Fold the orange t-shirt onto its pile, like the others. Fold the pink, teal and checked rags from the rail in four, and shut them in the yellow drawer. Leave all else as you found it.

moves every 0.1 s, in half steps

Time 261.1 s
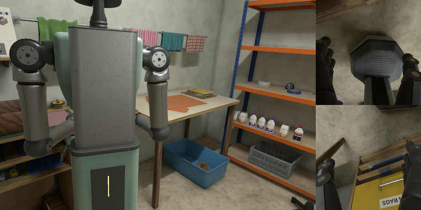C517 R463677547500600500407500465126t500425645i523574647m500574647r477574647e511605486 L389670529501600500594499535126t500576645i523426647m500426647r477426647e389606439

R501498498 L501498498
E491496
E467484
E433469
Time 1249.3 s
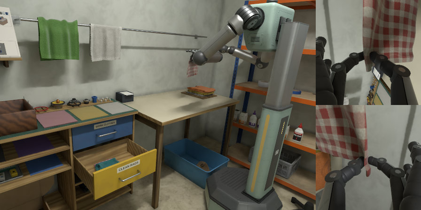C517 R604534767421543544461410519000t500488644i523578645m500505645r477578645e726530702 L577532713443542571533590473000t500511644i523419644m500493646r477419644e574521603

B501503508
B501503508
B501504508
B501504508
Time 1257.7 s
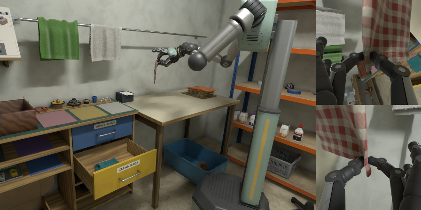C517 R506534687410543502456410499000t500488644i523578645m500505645r477578645e644530685 L507533626417542536542590491000t500511644i523420644m500493646r477419644e556521527

hold
hold
hold
hold
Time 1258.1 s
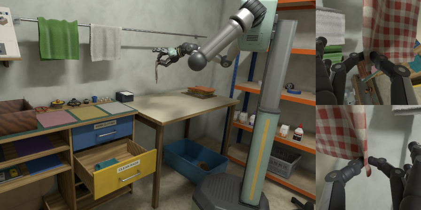C517 R506534686410543503457410499000t500488644i523578645m500505645r477578645e644530685 L508532626417542536542590491000t500511644i523420644m500493646r477419644e556521527

hold
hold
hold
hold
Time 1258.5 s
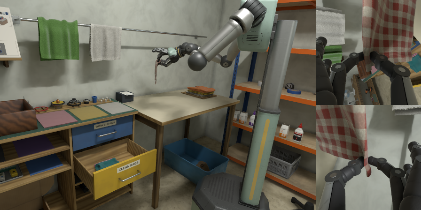C517 R506534686410543503457410499000t500488644i523578645m500505645r477578645e644530685 L507533626417542536542590491000t500511644i523420644m500493646r477419644e556521527

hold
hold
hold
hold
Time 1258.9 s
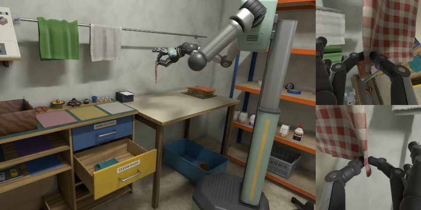C517 R506534686410543503457410499000t500488644i523578645m500505645r477578645e644530685 L508532626417542536542590491000t500511644i523420644m500493646r477419644e556521527

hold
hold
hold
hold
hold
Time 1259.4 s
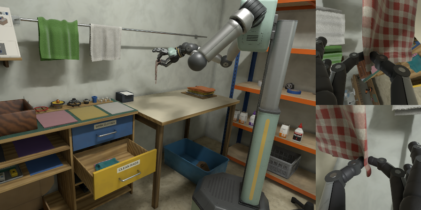C517 R506534686410543503457410499000t500488644i523578645m500505645r477578645e644530685 L507532626417542536542590491000t500511644i523420644m500493646r477419644e556521527

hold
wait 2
R501506502 L504506500
R502518504499500498500 L504518505499500498500
R501528508500498496500 L505526507500500496500
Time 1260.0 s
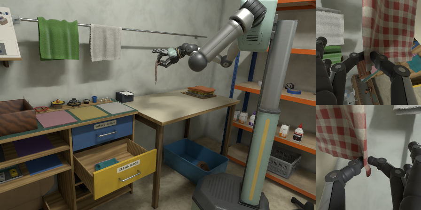C517 R506536687410544502456410499000t500488644i523578645m500505645r477578645e644531685 L508535627417543536543590491000t500511644i523420644m500493646r477419644e557522527

R502532510500498496500 L506530508500500496500
R500532511500498496500 L505534507500498496500
R501534508500498496500 L503534507500498496500
R501534508498498496500 L503534507498500496500
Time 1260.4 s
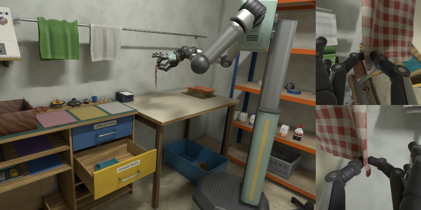C517 R506543690412547501453412498000t500488644i523578645m500505645r477578645e644530686 L508542629418546535546588492000t500511644i523420644m500493646r477419644e560526527

R501536508498498494500 L505534507498500494500
R501534506500498496500 L504534505499500494500
R501532506500500496500 L504534505500500496500
R500534504500500496500 L503536503500500496500
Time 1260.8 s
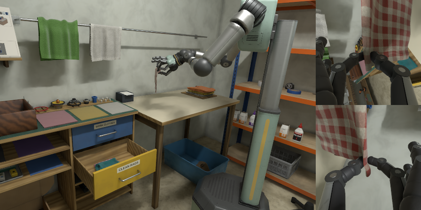C517 R506552692414550500450414498000t500488644i523578645m500505645r477578645e644530685 L508550631420549535549586491000t500511644i523420644m500493646r477419644e564529527

R499534503500498496500 L503534503500500496500e513510499
R501534502500498496500 L503534501498500496500
R501534502499498494500 L502534499498500496500
R500534500 L504536498499500494500
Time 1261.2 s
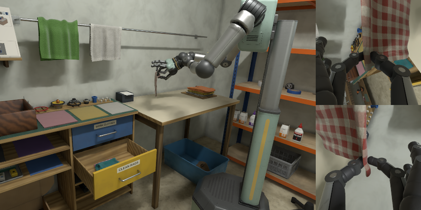C517 R506559693415553499447415498000t500488644i523578645m500505645r477578645e643530685 L508557631422552534552585490000t500511644i523420644m500493646r477419644e567531527

R502534499500500496500 L503534497
R504538498499500494500 L503536497500500496500
R499536498499498494500 L501536497499500494500
R499536498500498496500 L501536497499500494500
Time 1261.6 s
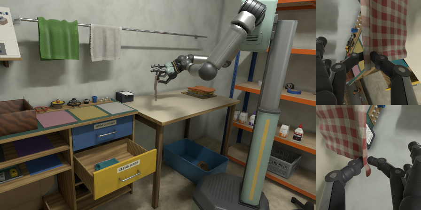C517 R505568693418557498443418497000t500487644i523578645m500505645r477578645e641531684 L508567631424556534556582490000t500511644i523420644m500493646r477419644e571534527

R500536500500500496500 L501534497500500496500
R502536499499500494500 L503536497498500496500
R501532497 L501536497498500496500
R499530498500500496500 L500532496500500496500
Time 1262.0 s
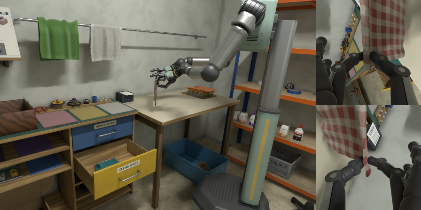C517 R505576693420560497440420497000t500487644i523578645m500505645r477578645e639531683 L508575631426558533558580489000t500511644i523420644m500493646r477419644e574535528

R499528498500500496500 L500528496500500496500
R499522498498498496500 L500524496500500496500e503500501
R502518499 L500518496m500508497r500501500
L501508497499500498500m500507497
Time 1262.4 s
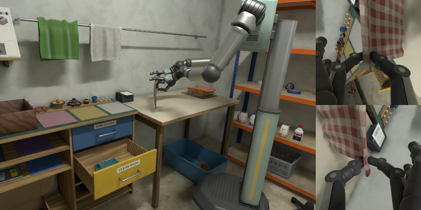C517 R505582693421562496438421497000t500487644i523578645m500505645r477578645e637530682 L508581631427560533561579490000t500511644i523420644m500493646r477420644e576536528

R504500498 Lt500494498m500509496r500501501
Lt500495498i500501501m500507497r500501501
hold
Li500500501r500501500
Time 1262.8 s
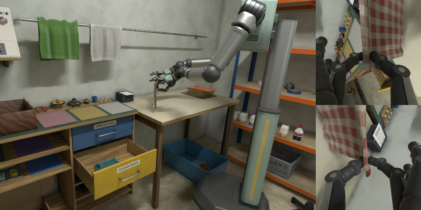C517 R505582693421562496438421497000t500487644i523578645m500505645r477578645e637530682 L508581631428561533561578489000t500511644i523421645m500493646r477421645e576536528

Li500499500r500499499
R500498500 L498498496
Li500498499
R500498500
L501498497t500494498i500499499m500509496r500501501
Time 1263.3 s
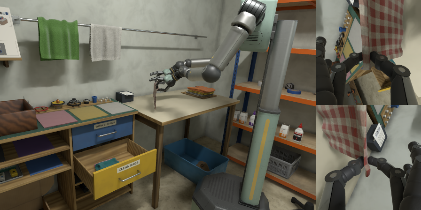C517 R505583693421562496438421497000t500487644i523578645m500505645r477578645e637530682 L508581631428561533561578489000t500511644i523419644m500493646r477420644e576536528

Lt500493497m500511495
Lt500491496i500501500m500513494r500502501
Li500502501
Lt500489495i500503501m500515492
R502498499 Lt500488495m500517491
R504502498502500499500 L506502498
R507508497 L507508497
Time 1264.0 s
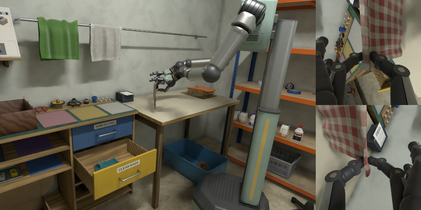C517 R505583693422562496438422497000t500487644i523578645m500505645r477578645e637530682 L508581631428561533561578489000t500510644i523422645m500493646r477422645e576536528

R512514497 L510516498
R514518496 L513518499
R514518498500502500500 L514518498t500490496m500515493r500501500
R514518498 L515518500t500494497i500501500m500509496
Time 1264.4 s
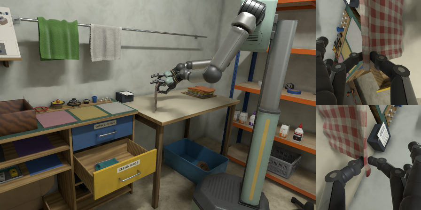C517 R508587693422562497438422498000t500487644i523578645m500505645r477578645e639531681 L510586631428561533561578489000t500510644i523422645m500493646r477423645e577537528

R514516496 L515520500t500495498i500499500m500507497r500499500
R514516496 L514518498
R516518497 L516516497501500502500i500498499r500498499
R516516497 L517516499
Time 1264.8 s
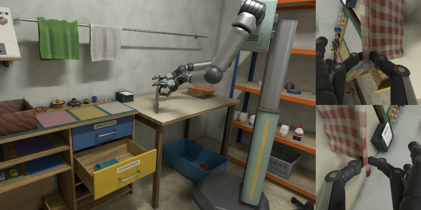C517 R511591693422562497438422498000t500487644i523578645m500505645r477578645e641532681 L513590631428561533561579489000t500510644i523421645m500493646r477421645e579538529

R519514498 L517516499r500499499
R519514498 L517514499i500499500
R519516498 L520516500i500499500r500499500
R517514499 L520516500
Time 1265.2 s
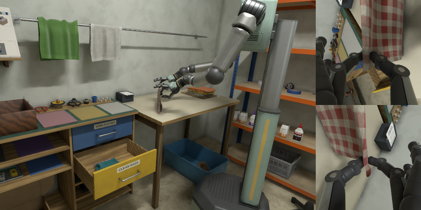C517 R514595693422562497438422497000t500487644i523578645m500505645r477578645e644533680 L517594632427560533561579489000t500510644i523420644m500493646r477420644e581539530

R517514499 L519514498
R519514498 L519514498
R521514498 L519514498
R519514498 L519514498
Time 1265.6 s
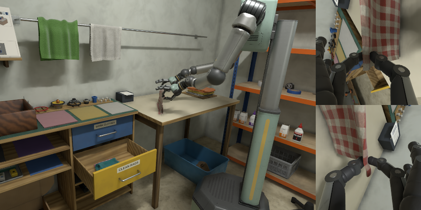C517 R518599693422562497438422497000t500487644i523578645m500505645r477578645e647534680 L520597632427560533561579489000t500510644i523420644m500493646r477420644e584540531

R519514498 L519514498
R520514500 L521514498
R520512500 L521514498
R520514500 L519514498e502502504
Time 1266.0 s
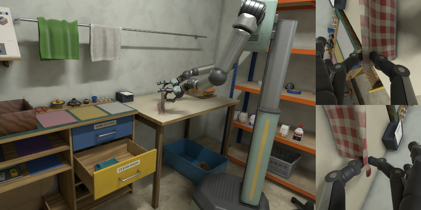C517 R522602693422562497438422497000t500487644i523578645m500505645r477578645e650535680 L525601632428561533561579489000t500510644i523420644m500493646r477420644e586541532

R519514498 L519514498
R519514498 L519514498
R520512500 L519514498
R520514500 L519514498
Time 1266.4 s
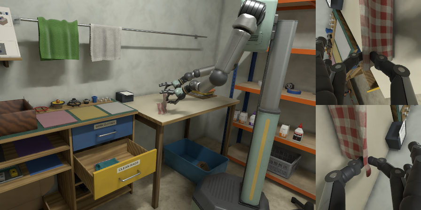C517 R526605694422562497438422497000t500487644i523578645m500505645r477578645e653536680 L528604632427560533561579489000t500510644i523420644m500493646r477420644e587541533

R519514498 L521516498
R519514498 L521514498
R519514498 L519514498
R519514498 L516514497
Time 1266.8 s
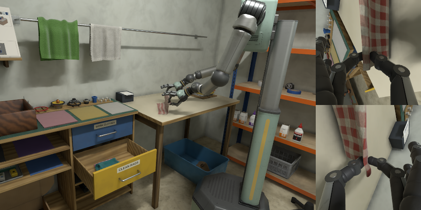C517 R530609694422562497438422497000t500487644i523578645m500505645r477578645e655536679 L532608632427560533561579489000t500510644i523420644m500493646r477420644e590542534

R519514498 L519514498
R519514498 L519514498
R519514498 L519516498
R519514498 L519514498
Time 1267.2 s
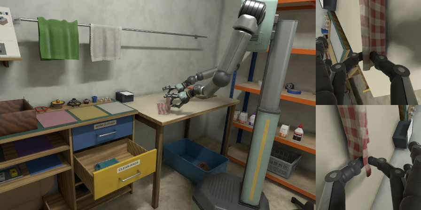C517 R534613694422562497438422497000t500487644i523578645m500505645r477578645e658536679 L536611632427560533561579489000t500510644i523420644m500493646r477420644e592543535

R519512498 L519514498
R519514498 L519514498
R520514500 L519514498
R519512498 L519514498
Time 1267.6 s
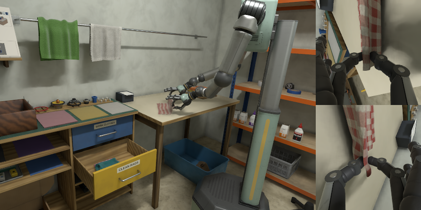C517 R538616694422562497438422497000t500487644i523578645m500505645r477578645e660537678 L540615633427560533561579489000t500510644i523420644m500493646r477420644e595543537

R519512498 L521514498
R520512500 L521512498
R520512500 L519512498
R519512498 L519512498
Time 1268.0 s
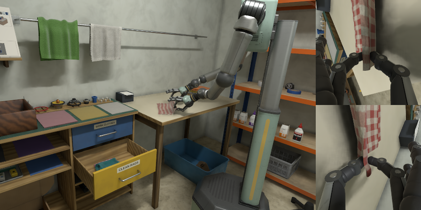C517 R541619694422562497438422497000t500487644i523578645m500505645r477578645e662537678 L544618633427560533561579490000t500510644i523420644m500493646r477420644e598544538

R521512498 L521514498
R522512500 L521512498500502500500e503498507
R520510500 L521512498
R519510498 L519510498
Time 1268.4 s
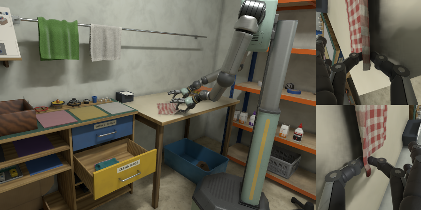C517 R546622694422562497438422497000t500487644i523578645m500505645r477578645e664537678 L548621633428560533561579489000t500510644i523420644m500493646r477420644e600544540

R519510498 L522510500
R519508498 L519508498
R514506498 L514506498
R510504498 L510506498
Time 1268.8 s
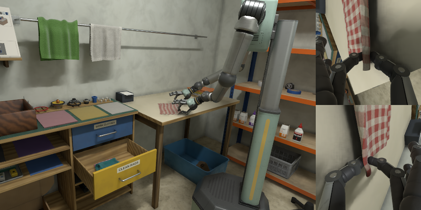C517 R550624695422562497438422497000t500487644i523578645m500505645r477578645e666537677 L552623633428561533561579489000t500510644i523420644m500493646r477420644e602544541

R506500499 L506502498
hold
R501498497
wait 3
R501496497m500487493 Lt500496498i500498499m500507497r500498499
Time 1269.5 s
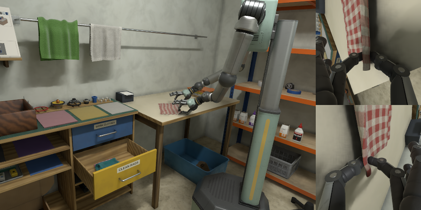C517 R550624695422562497438422497000t500487644i523578645m500505645r477578645e667537677 L552623633428561533561579489000t500510644i523420644m500493646r477420644e603544542

R499494498t500509497m500488495 L500494500t500498499i500490495m500503499r500490495
R500492500t500506498i500507497m500493497r500507497 L500492500t500503500i500481488m500497500r500484490
Rt500502500i500514492m500501500r500516491 Li500482488m500496501r500483488
R501494497t500496501i500523485m500510502r500520488 L499494498t500506501i500487490m500492501r500486489
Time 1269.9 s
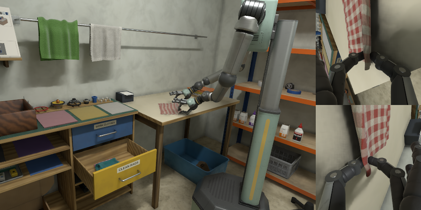C517 R550624695422562497438422497000t500488644i523584643m500506645r477584642e667537678 L552623633428561533561579489004t500512644i523404635m500491646r477406636e603544541

R501494497t500498501m500507502r500516489 Lt500503501m500496501
R501494497t500495501i500512491m500509502r500511491 L501494497t500505500m500495500
R501494497t500498500m500503500r500506495 L502494499t500502500m500499500
R501494497t500495500m500505500 Lt500504500m500496500
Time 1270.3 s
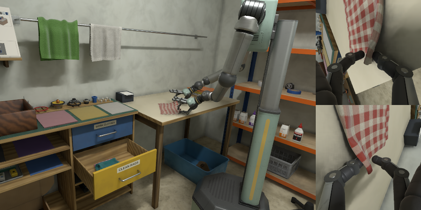C517 R550623695422562497438422497013t500484645i523602630m500515647r477601630e668537678 L552622633428561533561579489014t500516645i523397629m500485647r477398629e602544541

R503494497t500499500m500501500 L502496499t500501500m500499500
R506494498t500496500m500504500 L504496498t500504500m500496500
R508494499t500498500m500501500 L510496498t500501500m500499500
R514496498t500495500m500504500 L516496497t500504500m500496500
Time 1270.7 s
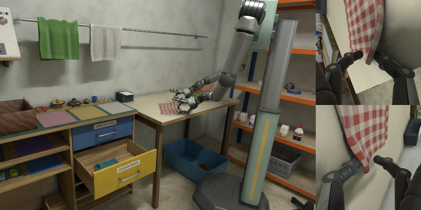C517 R551622695422562497438422497019t500481645i523602630m500517647r477602629e669536678 L553621634428561533561579489019t500519645i523397629m500482647r477397629e603544541

R519496498t500499500m500501500 L521496498t500501500m500499500
R523496499t500496500m500504500 L523496499t500504500m500496500
R526496500t500499500m500501500 L526496500t500501500m500499500
R523494499t500496500m500504500 L524496501t500504500m500496500
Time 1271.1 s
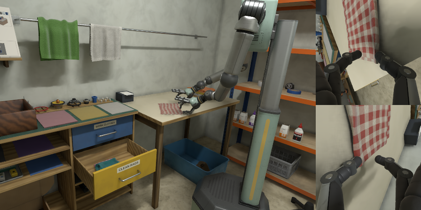C517 R555622695422562497438422497024t500478645i523602630m500520647r477602629e673536678 L557621634428561533561579489024t500521645i523397629m500480647r477397629e605545541

R520494500t500496500m500504500 L519494498t500504500
R517490499 L516490497m500497500
R514486498 L514486498
R514478498 L514480498
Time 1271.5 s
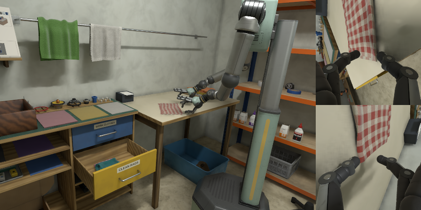C517 R559620695422562497438422497032t500475645i523602630m500524647r477602629e678535679 L561619634428561533561579489031t500525645i523397629m500477647r477397629e607545541

R513472499 L514476498e495500498
R513472499 L511472500e492500497
R508470499 L506470499e494502496
R503470497 L504470498
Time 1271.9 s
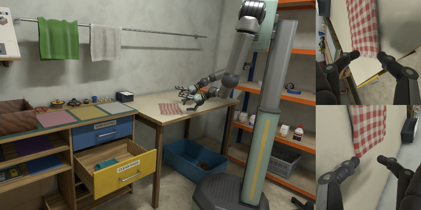C517 R562614695422562497438422498032t500474645i523602630m500524647r477602629e683533680 L564613634428561533561579489032t500526645i523397629m500476647r477397629e606545539

R499470498502500499500 L501472497
R499470498 L499472498
R499470498e508488514 L497468497
R497468497 L495468498
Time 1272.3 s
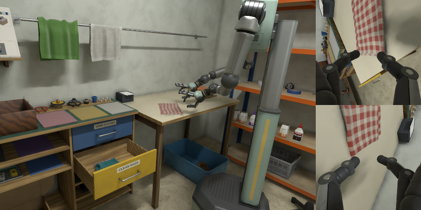C517 R561608695422562497438422497032t500474645i523602630m500524647r477602629e685531682 L563607634428561533561578489032t500526645i523397629m500476647r477397629e605545538

R497470497 L495470498
R497480497 L497482499
R499492498 L499494498
hold
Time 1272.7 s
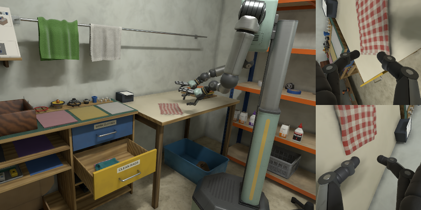C517 R560604695422563497438422497032t500474645i523602630m500524647r477602629e686530684 L563603634428561533561578489032t500526645i523397629m500476647r477397629e604545537

hold
R499498494497504497500 L491498499498502496500
R497496493495508493500 L481498502499506492500
R493496488494510492500 L468496503498512490500
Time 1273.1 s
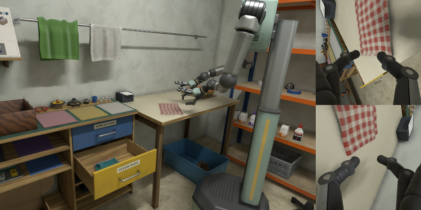C517 R560604695423564498436423501032t500474645i523602630m500524647r477602629e685530683 L561603635430563534563577487032t500526645i523397629m500476647r477397629e602545536

R492496486492512491500 L462496503497514488500e455492467
R493496483491514489500 L461496506498514486500e456492469
R494496485491514489500 L461498506498516486500t500501500m500499500
R495496487491514489500 L463496505496516486500
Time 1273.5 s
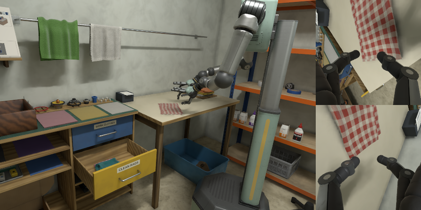C517 R558604692429570501430429512032t500474645i523602630m500524647r477602629e683532681 L552603636441570540568570478032t500526645i523397629m500476647r477397629e593543529

R495496487491514489500 L461494506496516486500
R493496488492514491500 L461496506498514486500
R492496486491516489500t500499500m500501500 L460498504498514486500
R494496485491516489500 L463498505498516486500
